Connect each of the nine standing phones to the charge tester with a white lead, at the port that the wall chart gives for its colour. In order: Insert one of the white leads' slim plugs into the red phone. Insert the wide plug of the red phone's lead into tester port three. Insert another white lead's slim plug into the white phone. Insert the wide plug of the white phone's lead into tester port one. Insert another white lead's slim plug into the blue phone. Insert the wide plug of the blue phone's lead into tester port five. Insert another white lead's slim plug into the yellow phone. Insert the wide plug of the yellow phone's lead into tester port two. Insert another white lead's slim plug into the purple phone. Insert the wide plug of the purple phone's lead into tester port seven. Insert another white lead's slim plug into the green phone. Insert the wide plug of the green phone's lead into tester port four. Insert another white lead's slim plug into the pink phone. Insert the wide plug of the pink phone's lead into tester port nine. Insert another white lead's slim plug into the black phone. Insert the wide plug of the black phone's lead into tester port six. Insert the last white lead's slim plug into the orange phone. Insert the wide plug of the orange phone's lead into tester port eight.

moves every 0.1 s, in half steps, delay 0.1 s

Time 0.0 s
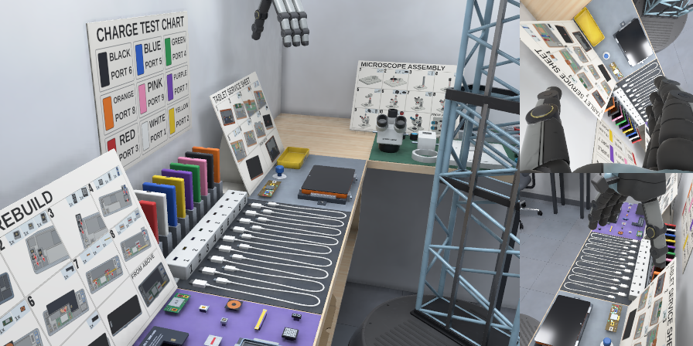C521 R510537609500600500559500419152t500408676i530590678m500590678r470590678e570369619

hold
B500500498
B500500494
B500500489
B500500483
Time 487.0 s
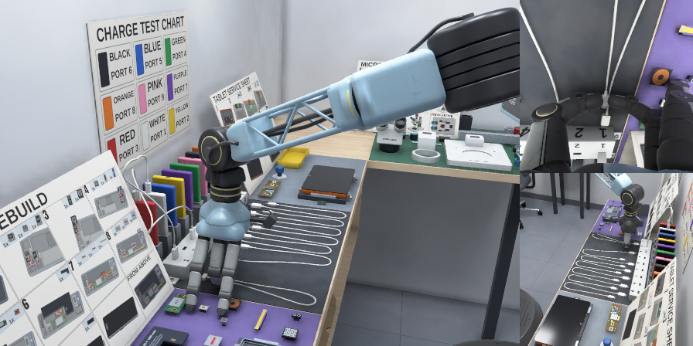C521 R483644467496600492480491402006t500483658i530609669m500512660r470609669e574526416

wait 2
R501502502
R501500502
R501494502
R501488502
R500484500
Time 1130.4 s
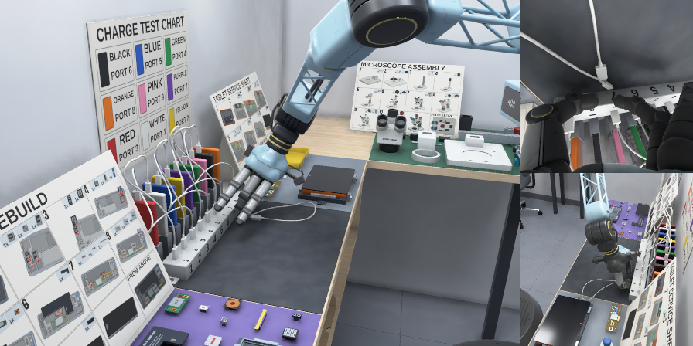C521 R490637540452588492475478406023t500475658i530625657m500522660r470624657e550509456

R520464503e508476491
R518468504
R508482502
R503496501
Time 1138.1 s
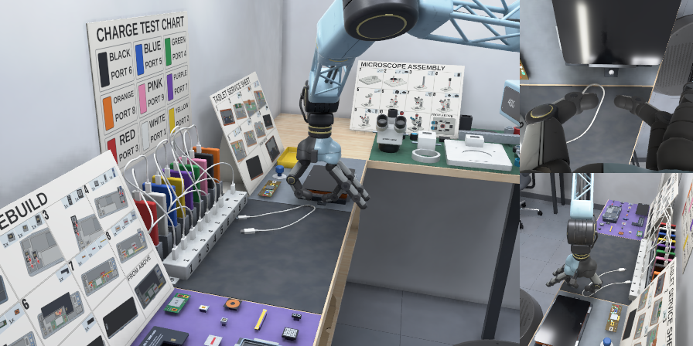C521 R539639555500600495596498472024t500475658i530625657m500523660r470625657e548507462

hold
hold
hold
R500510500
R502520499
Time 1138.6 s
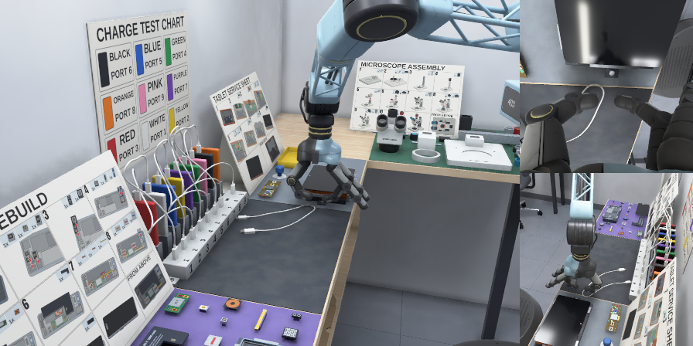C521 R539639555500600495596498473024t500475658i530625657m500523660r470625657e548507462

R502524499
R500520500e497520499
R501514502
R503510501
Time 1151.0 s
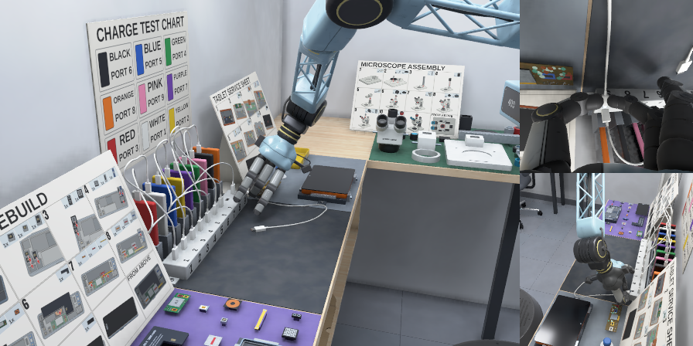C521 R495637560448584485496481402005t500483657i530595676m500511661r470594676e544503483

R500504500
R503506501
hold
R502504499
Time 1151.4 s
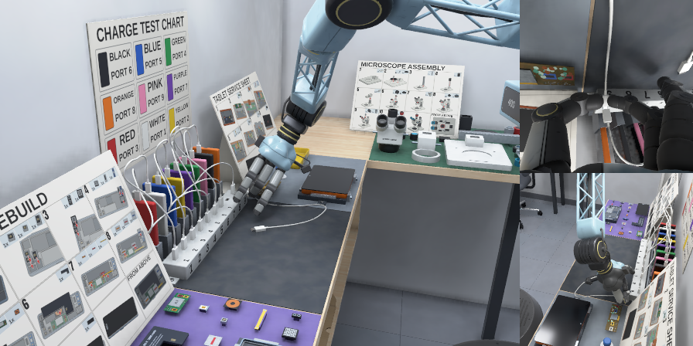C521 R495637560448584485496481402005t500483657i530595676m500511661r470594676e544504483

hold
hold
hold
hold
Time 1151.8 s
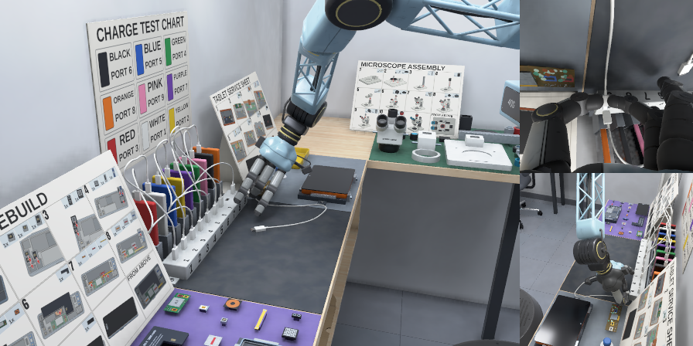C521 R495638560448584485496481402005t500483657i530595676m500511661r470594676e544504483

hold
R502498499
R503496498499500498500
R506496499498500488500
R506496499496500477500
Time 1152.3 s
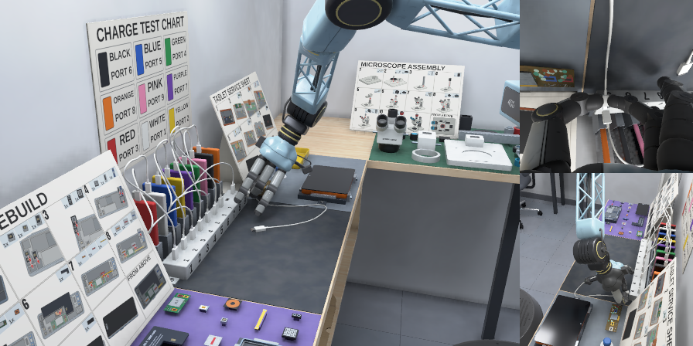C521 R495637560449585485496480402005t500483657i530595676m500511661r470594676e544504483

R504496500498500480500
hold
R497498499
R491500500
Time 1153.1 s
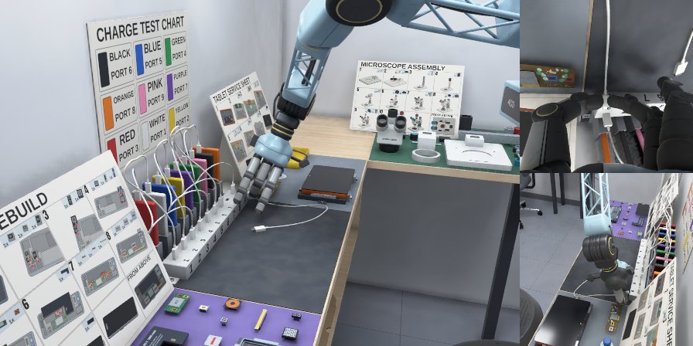C521 R496637560459590484494480402005t500483657i530595676m500511661r470594676e544502483

hold
Rt500503499m500495498
Rt500500499m500500501
Rt500499500m500501500
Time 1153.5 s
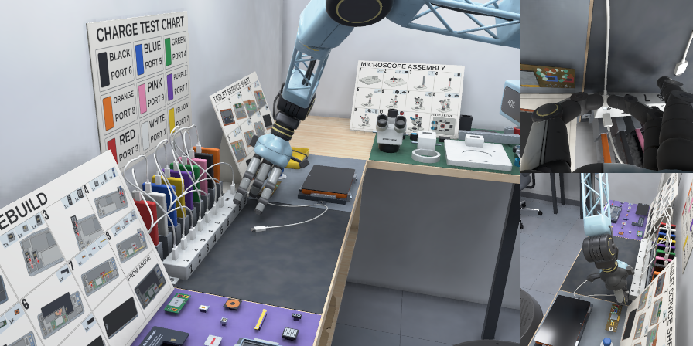C521 R496637560459590484494480402005t500483658i530595676m500511660r470594676e544502483

hold
Rt500498500m500502499
Rt500497500i500509496m500505500r500509496
Rt500494500i500517491m500508500r500519490
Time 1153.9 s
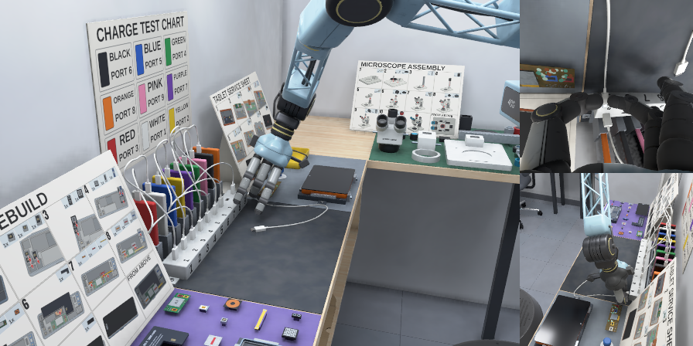C521 R496637560459590484494480402006t500482658i530595676m500512660r470594676e544502483

Rt500493500i500519489m500509500r500518490
Rt500495500i500515490r500516490
Ri500513490r500513490
Ri500511491r500511492
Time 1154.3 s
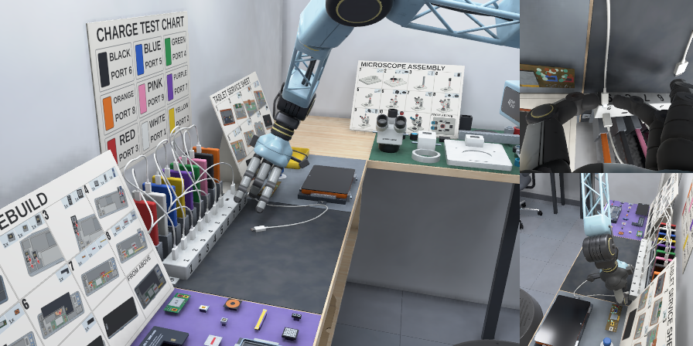C521 R496637560459590484494480402021t500476658i530613666m500521660r470613666e544502483

Rr500507494
Rr500504497
hold
R503496501i500501499
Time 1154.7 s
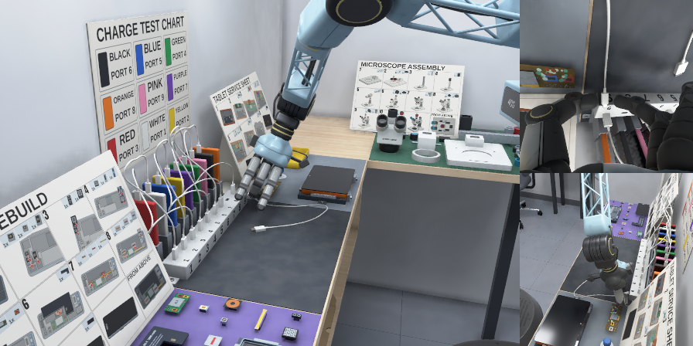C521 R496637560459590484494480402024t500475658i530624658m500522660r470625657e544502483

R505488502
R512474505e504486491
R517462506
R517466506
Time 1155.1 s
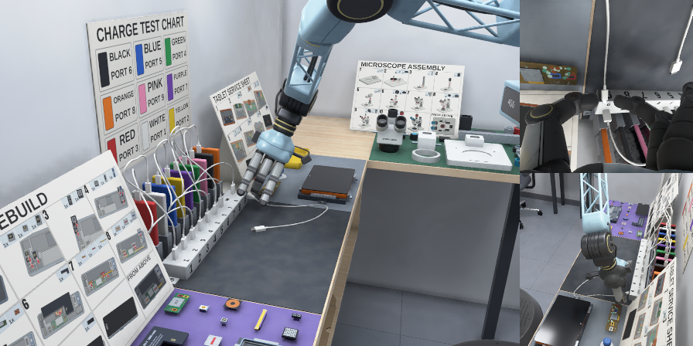C521 R497634560459590484493480402024t500475658i530624657m500522660r470625657e544501483

hold
hold
hold
hold
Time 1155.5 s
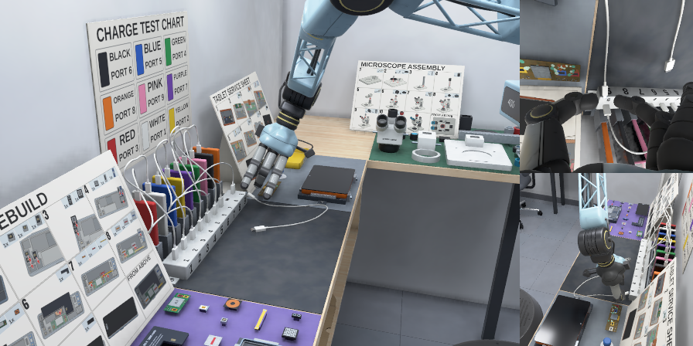C521 R499630561459590484494480402024t500475658i530624657m500522660r470625657e545498482

hold
R499506498502500508500
R498514497504502519500
R498518497506502522500
R499518498506502522500
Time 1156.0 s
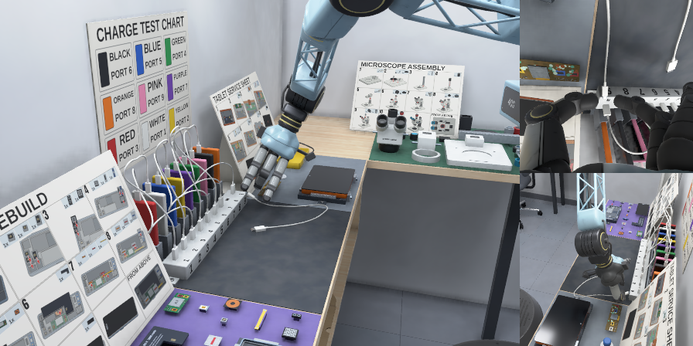C521 R498632560453587485494481402024t500475658i530624657m500522660r470625657e545498482

R498518497506502522500
R498520497506504519500
R494518497505502513500
R491518496
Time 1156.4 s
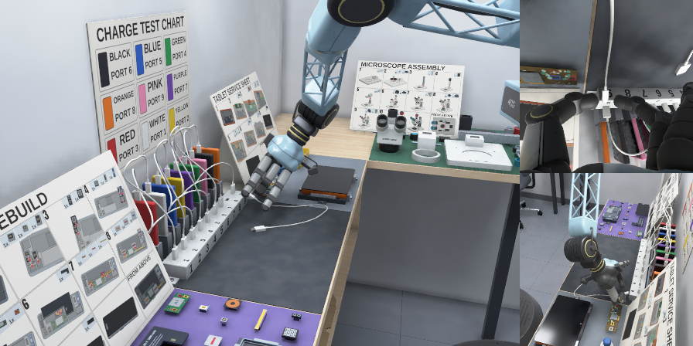C521 R498636560440580490495484401024t500475658i530624657m500522660r470625657e544503481

R490514499
R493508499
R497502499
hold
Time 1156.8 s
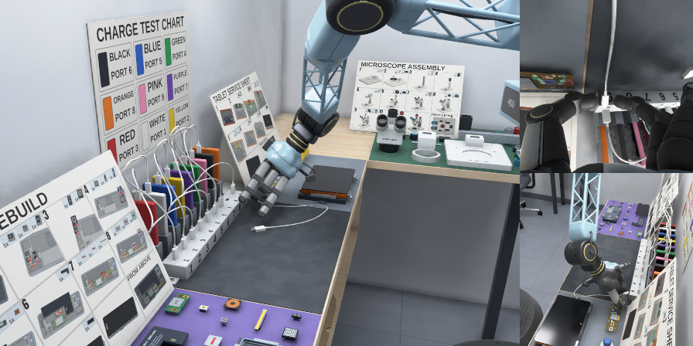C521 R496638560439578491495485401024t500475658i530624657m500522660r470625657e544506481

hold
Rt500504500m500496500
Rt500505500m500495500
Rt500505500m500495500
Rt500504500m500495500
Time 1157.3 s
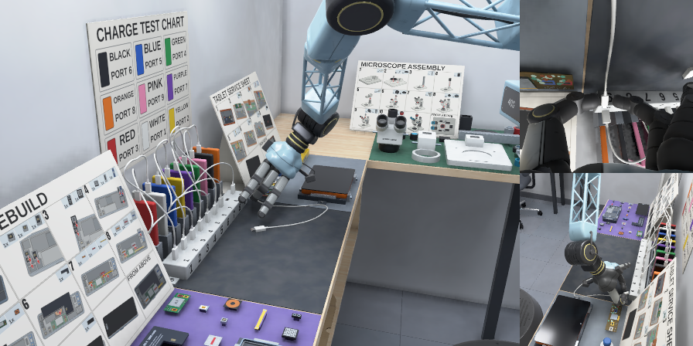C521 R496639560439578491495485401017t500478658i530624657m500519660r470625657e544506481

Rt500503500m500495500
Rt500503500m500495500
Rt500504500m500495500
Rt500504500m500495500
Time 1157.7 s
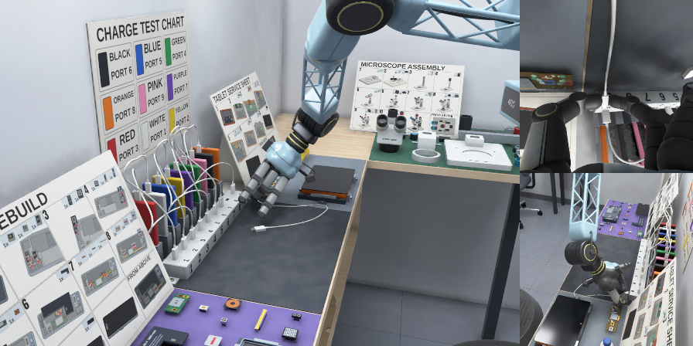C521 R496639560439578491495485401008t500482658i530624657m500513660r470625657e544506481

Rt500504500m500495500
Rt500500499m500498499
Rt500502498i500497503m500495497r500498502
Rt500503497i500493506m500492495r500494505
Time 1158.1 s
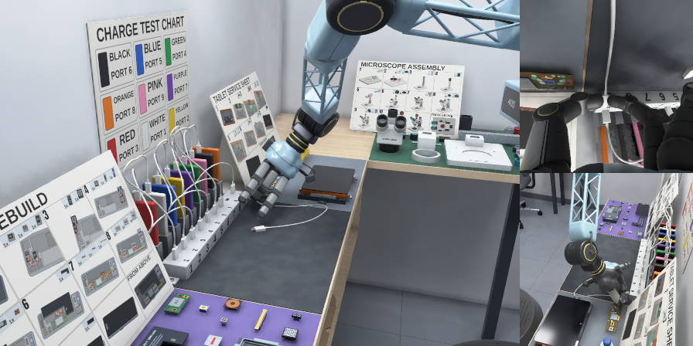C521 R496638560439578491495485401005t500483659i530624657m500511661r470625657e544506481

Rt500504497m500492495r500491508
Rt500506497i500492506m500491495r500491507
Ri500492506r500492506
Ri500492506r500492506
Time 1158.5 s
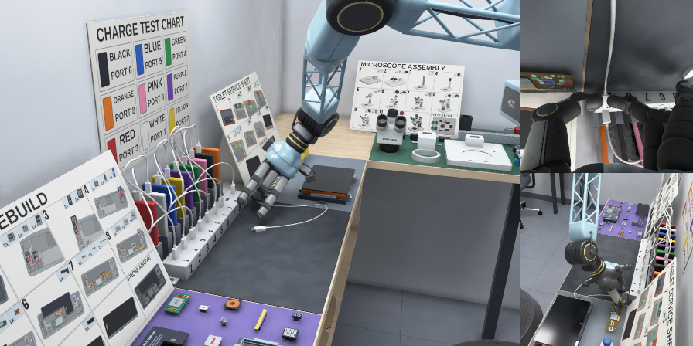C521 R496639560439578491495485401005t500483658i530616664m500511661r470615665e544506481

Ri500492505r500492505
Ri500492505r500492505
Ri500492505r500495503
Ri500492505r500494503
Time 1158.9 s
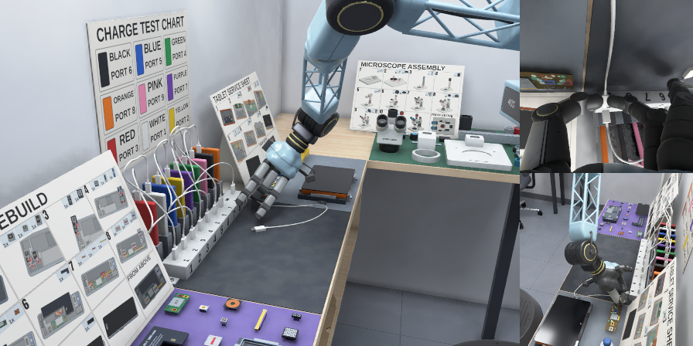C521 R496639560439578491495485401005t500483658i530607670m500511661r470606671e544506481

R499498503499498498500i500492504
R498496505499494494500
R499496507499492489500r500495502
R501496506498490488500i500496501r500495502e499500510
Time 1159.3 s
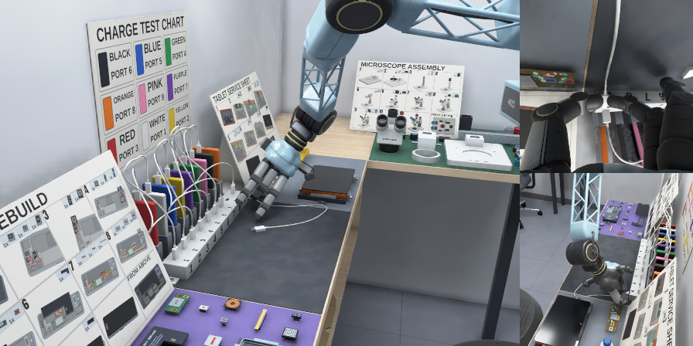C521 R496638560441580489498485401005t500483658i530598675m500511661r470601674e544506482

R500498504498492492500
Rr500497502
hold
hold
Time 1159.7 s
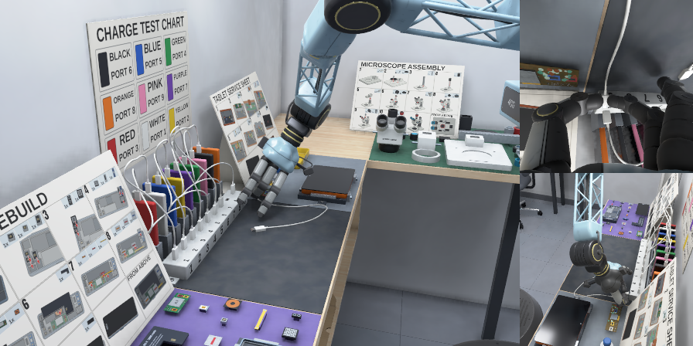C521 R496638561446583485501483401005t500483658i530594676m500511661r470596676e543506484

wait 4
Rt500503498m500495497
Rt500499500m500499500
Rm500501500
hold
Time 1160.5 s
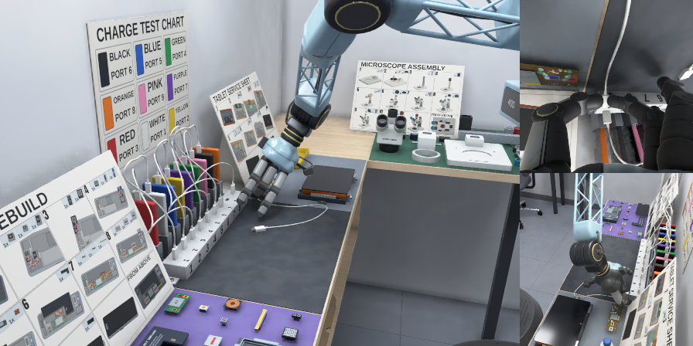C521 R496638561445583485501484401005t500483658i530594676m500511661r470595677e543506484

Rt500498500m500502500
Rt500497500i500506498m500504500r500505497
Rt500495500i500517491m500507500r500516491
Rt500492500i500520489m500509499r500521487
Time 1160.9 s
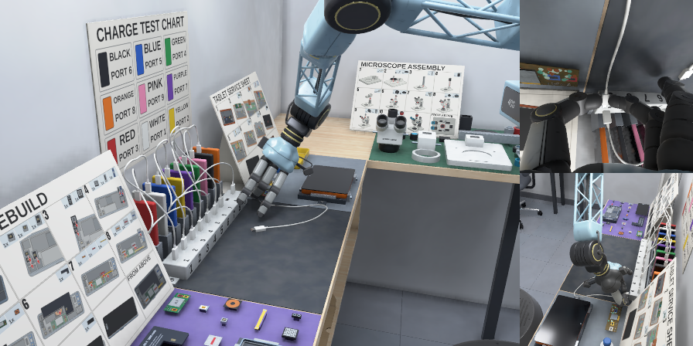C521 R496638561446583485501483401010t500481658i530597675m500514661r470597675e543506484

Rt500495499i500519488r500521486
Rt500497500i500514490r500515489
Ri500510492r500509493
Rr500505496
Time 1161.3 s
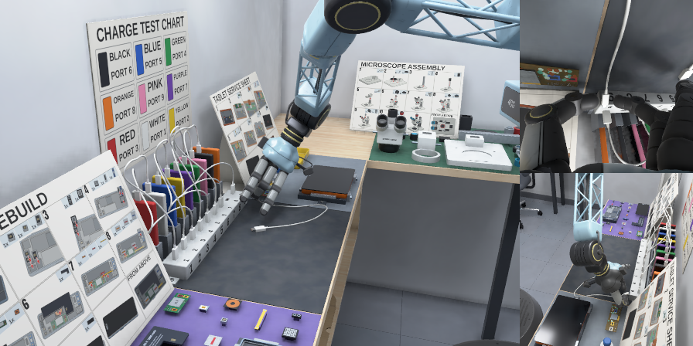C521 R496638561446583485501483401023t500475658i530619662m500521660r470621660e543506484

Ri500504497
Rt500501500i500502498r500502498
R503496501
R508488502
R515476506i500501499
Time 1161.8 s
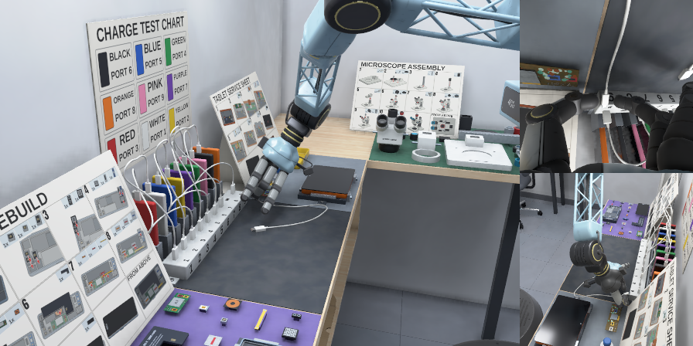C521 R496638561446583485501483401023t500476658i530624658m500522660r470624657e543505484

R522466506
R519470505
R510484501
hold
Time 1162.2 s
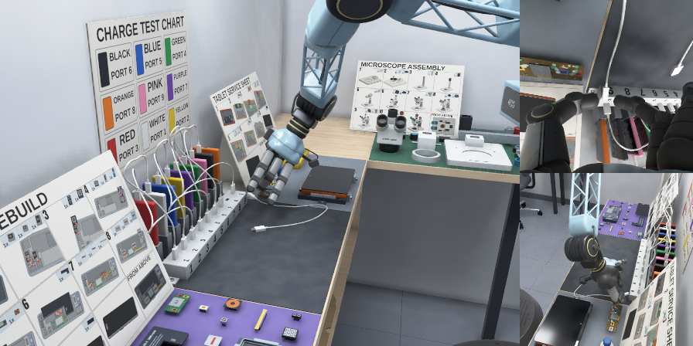C521 R500632562445583486501484401023t500476658i530624657m500522660r470625657e544500484

hold
hold
hold
R513490495
R522482490
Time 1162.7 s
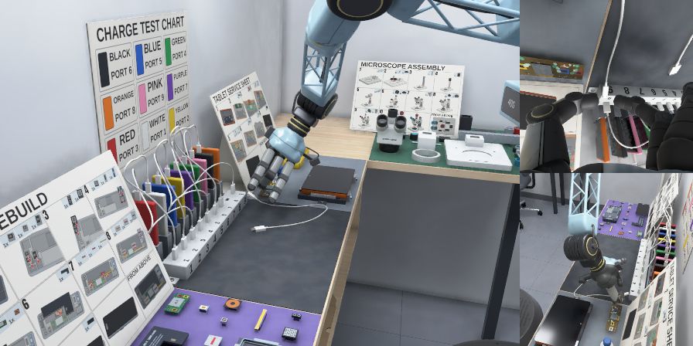C521 R500631562446583486501484401023t500476658i530624657m500522660r470625657e544500484

R518484492
hold
hold
hold
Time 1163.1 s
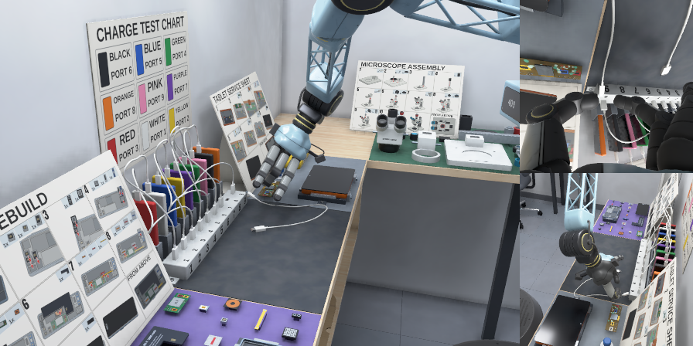C521 R503629560445583486501484401023t500476658i530624657m500522660r470625657e545497482

Re499508494
Re497524483
Re497540467
Re498548460
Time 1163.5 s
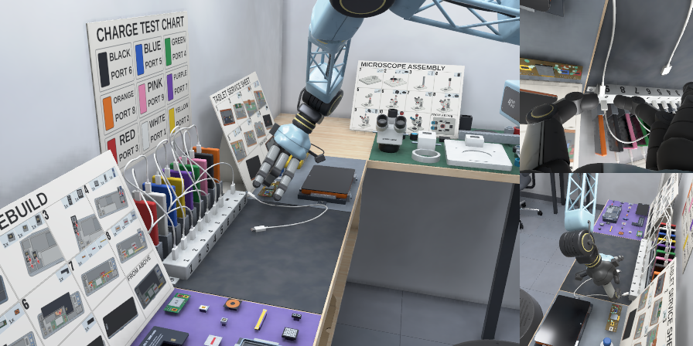C521 R503629561446583486501484401023t500476658i530624657m500522660r470625657e545499481

Re498550464
R500500500500500500500e499552466
Re501554465
Re502554471
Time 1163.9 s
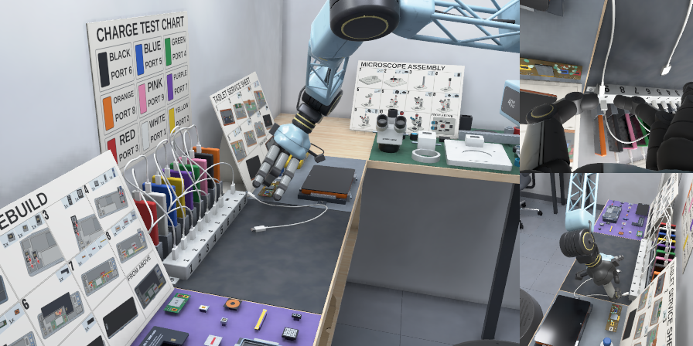C521 R503629561446583485501483401023t500476658i530624657m500522660r470625657e545510473

hold
Re501516493
hold
hold
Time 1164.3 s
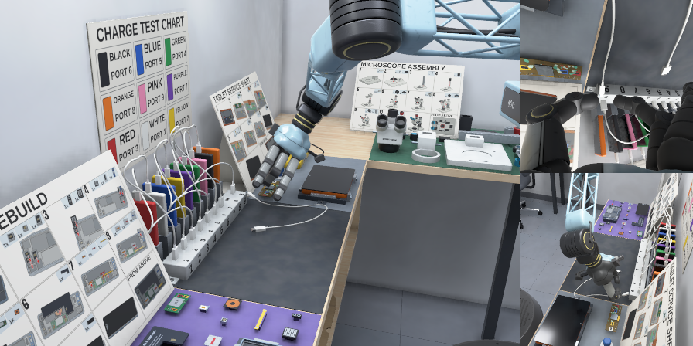C521 R503629561446583485501483401023t500476658i530624657m500522660r470625657e545517469

hold
hold
Rt500499500
Rt500492508m500508507
Rt500474518m500529518
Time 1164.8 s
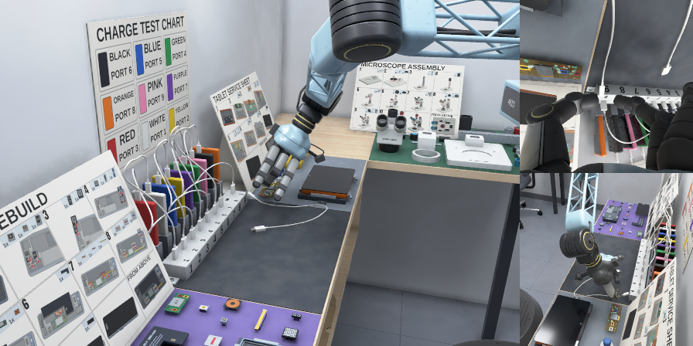C521 R503629560446583485501483401023t500476658i530624657m500522660r470625657e545518469

Rt500450520m500547519
Rt500443512m500554511
Rt500454502
Rm500525497
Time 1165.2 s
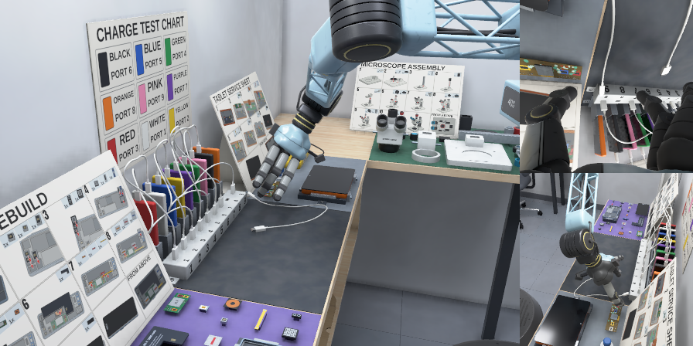C521 R503629560446583485501483401125t500426680i530624657m500574681r470625657e545518469

Rt500488497
hold
Rt500500499m500499500
Rt500505499m500494500
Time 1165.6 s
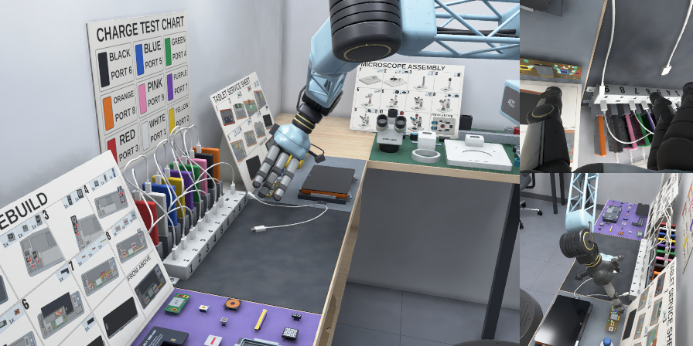C521 R503629560446583485501483401152t500407676i530624657m500590678r470625657e545518469

R500500500498500501500t500508499m500490500
Rt500509499m500489499
R498500501498498501500t500510500m500490500
R500500500498498501500t500510500m500490500
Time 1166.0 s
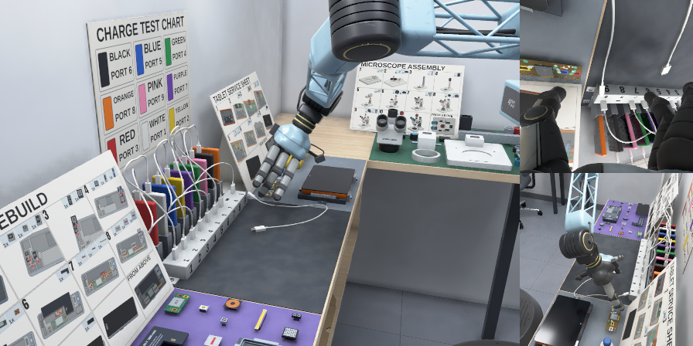C521 R503629560445582485502483402138t500417676i530624657m500578678r470625657e545518469

Rt500508500m500490500
R500498500497500502500t500507500m500488500
R500498500t500506500m500488500
Rt500507500m500488500
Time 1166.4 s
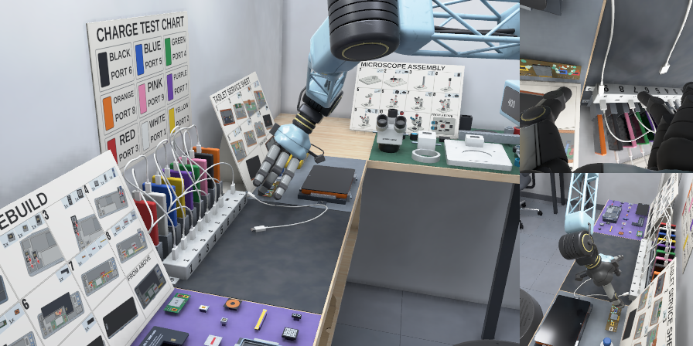C521 R503629560445582483502481402116t500427676i530624657m500565678r470625657e545517471

R500500500497498499500t500508499m500489500
R500500500496498500500t500508499m500489500
Rt500509499m500488500
R501500502498500501500t500509500m500488500
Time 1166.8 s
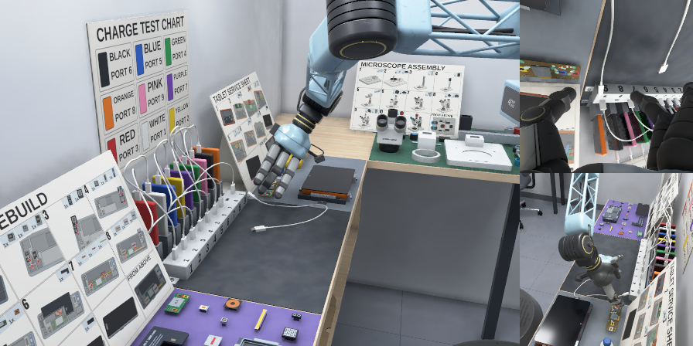C521 R503629561445581481503479402094t500435676i530624657m500552678r470625657e544517472

R500498500498500501500t500509500m500488500
R500500500497500502500t500510500m500488500
R500500500t500510500m500488500
R500500500498498501500t500510500m500488500
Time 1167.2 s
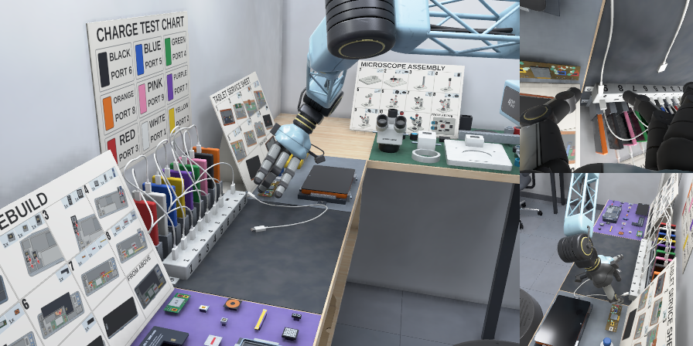C521 R503629561444580479503477403070t500445676i530624657m500538678r470625657e544517474

R498498501498498501500t500510500m500488500
Rt500511500m500488500
R501500502498500501500t500512500m500495500
R503500501497500502500t500512500m500495500
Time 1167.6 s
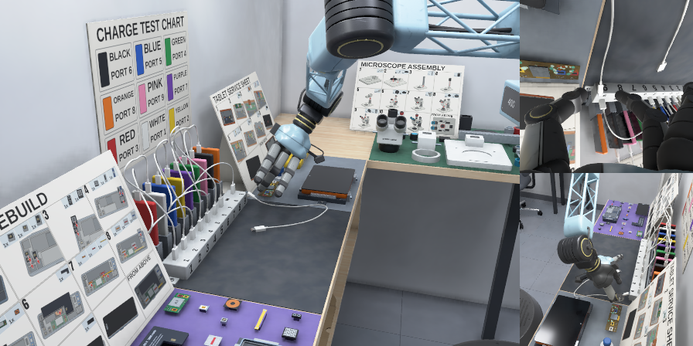C521 R503629561444580478504476403044t500456676i530624657m500524678r470625657e543517475

Rt500512500m500497500
R500498500498498501500t500512500
R499498498498498501500t500512500
Rt500502500m500495499r500499501
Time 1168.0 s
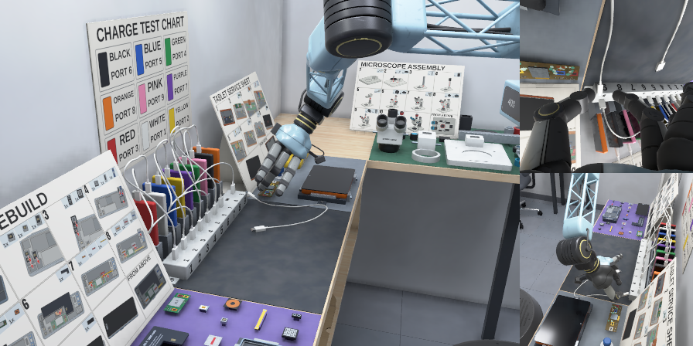C521 R503628561443579476505475403028t500470676i530624657m500521678r470625657e543517477

Rt500508497i500495504m500484494r500495504
R500500500t500502500i500501500m500501500r500500501
Rt500504500m500504501r500501499
R500502500498500501500t500502501
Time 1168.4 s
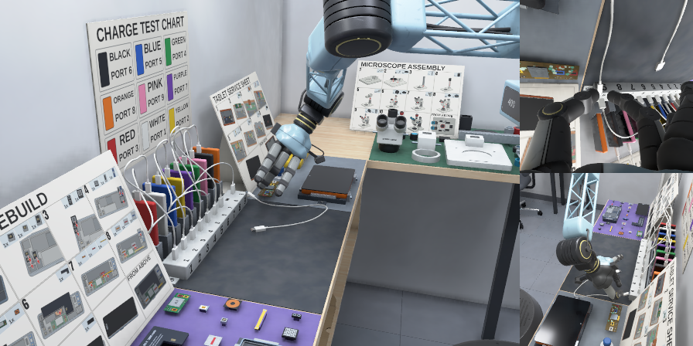C521 R503628561443579476505474404015t500476675i530623658m500514676r470622659e543517477

R499504503494498501500t500504499i500498502m500494498r500499501
R498508508489498504500t500510496i500493506m500482493r500493506
R497510511487496505500t500499500i500499500m500501500r500501500
R498508508485496506500t500499502i500502498m500508503
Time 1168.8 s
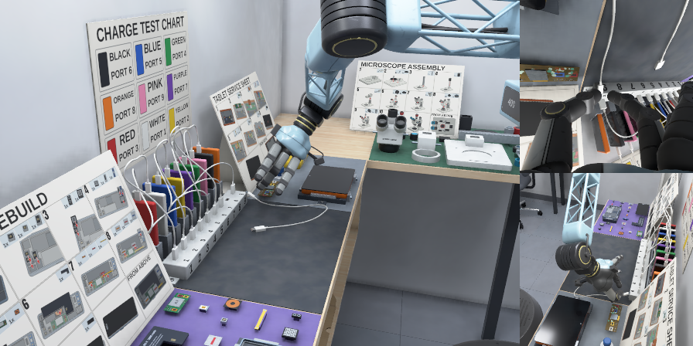C521 R503630562442576471507469405004t500481674i530621660m500508674r470621660e542517481

R498508508485496506500t500496502
R499510510487496505500
R499510510487496505500
R498508508485496506500
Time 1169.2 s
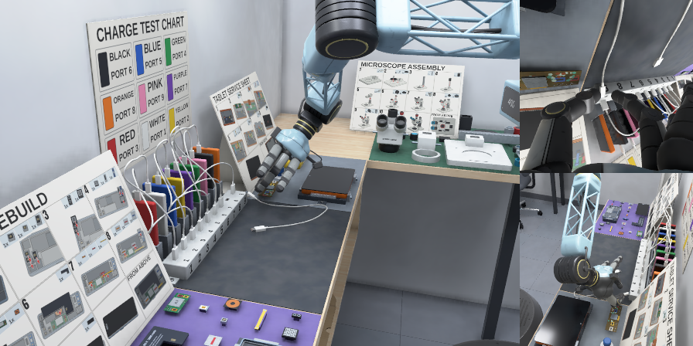C521 R502631563440570462511460409018t500478676i530625657m500519678r470624657e541519492

R498508508485496506500e498518545
R496508509485496506500e499518542
R498508508487496505500e500518544
R498506508488496507500e500514541
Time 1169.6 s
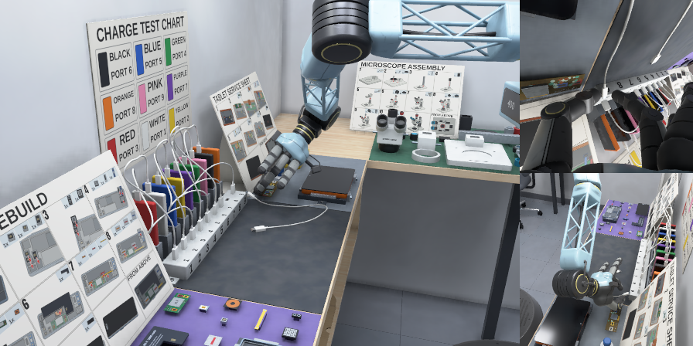C521 R501633565438563453516451414018t500478675i530625657m500519678r470624657e540523501

R500508504
R498502501497500502500
hold
hold
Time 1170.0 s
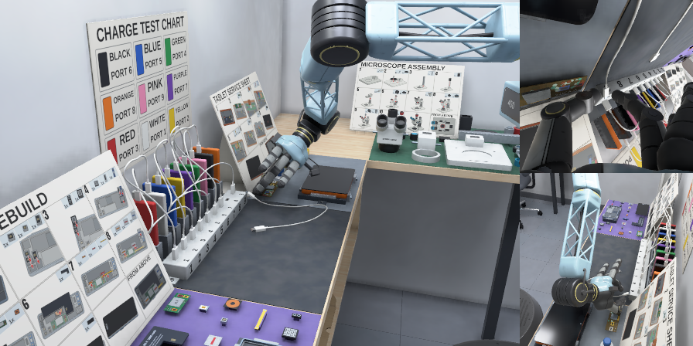C521 R501634565437559449518448417018t500478675i530625657m500519678r470624657e540525507

hold
hold
Rt500505500
hold
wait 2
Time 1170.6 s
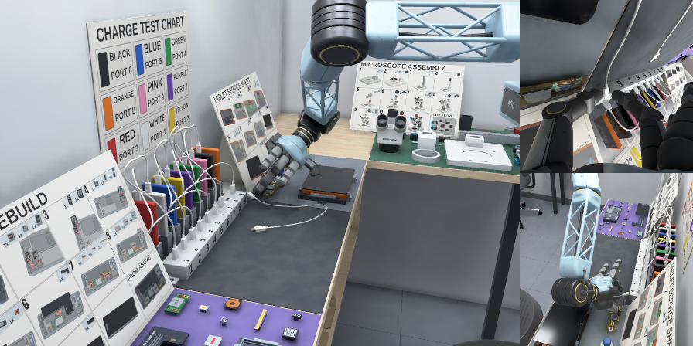C521 R501634565437559449518448417016t500481676i530625657m500519678r470624657e540525507

hold
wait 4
R496506498502502503500
R493510495503504505500
R491512492
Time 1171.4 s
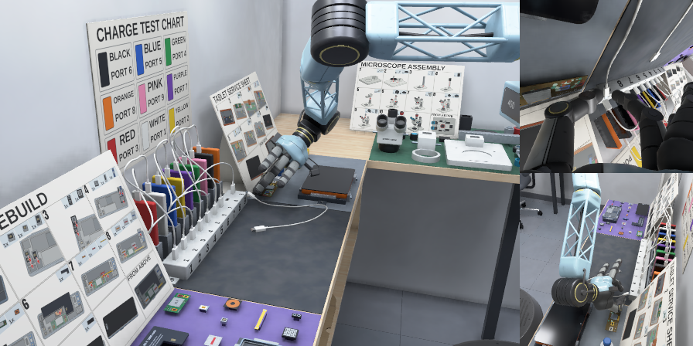C521 R501634565437559450518448416013t500483675i530625657m500519678r470624657e540525507

R488512491
R489510493
R492508493
R494506494
